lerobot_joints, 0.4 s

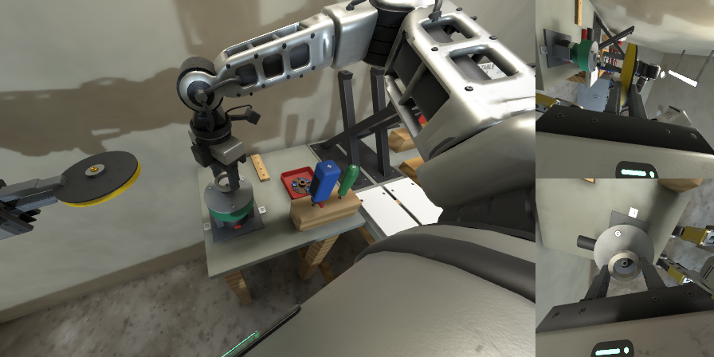R joints 108 31 -109 109 -78 77 -35, 401 -94 184, 0 0 -100, -95 -32 0, 52. L joints 95 58 -120 84 14 72 -27, 452 170 260, -8 -100 0, 0 0 100, 13. Torso joints 465. Base. Head -30 48. Camera 108 -39 496, 58 -33 -74, -50 -87 0
{"right_j1.pos": 108.4, "right_j2.pos": 30.8, "right_j3.pos": -108.8, "right_j4.pos": 108.9, "right_j5.pos": -78.0, "right_j6.pos": 76.7, "right_j7.pos": -34.7, "right_grip.pos": 47, "left_j1.pos": 94.8, "left_j2.pos": 58.2, "left_j3.pos": -119.9, "left_j4.pos": 84.3, "left_j5.pos": 14.1, "left_j6.pos": 72.3, "left_j7.pos": -26.5, "left_grip.pos": 12, "t1.pos": 464.7, "forward.pos": 0.0, "left.pos": 0.0, "turn_left.pos": 0.0, "pan.pos": -29.9, "tilt.pos": 47.9}

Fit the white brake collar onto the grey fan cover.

{"right_j1.pos": 106.6, "right_j2.pos": 30.6, "right_j3.pos": -109.8, "right_j4.pos": 109.0, "right_j5.pos": -80.1, "right_j6.pos": 75.0, "right_j7.pos": -34.0, "right_grip.pos": 39, "left_j1.pos": 94.7, "left_j2.pos": 58.2, "left_j3.pos": -119.8, "left_j4.pos": 84.3, "left_j5.pos": 14.2, "left_j6.pos": 72.4, "left_j7.pos": -26.6, "left_grip.pos": 0, "t1.pos": 464.8, "forward.pos": -0.1, "left.pos": 0.0, "turn_left.pos": 0.0, "pan.pos": -29.9, "tilt.pos": 47.9}
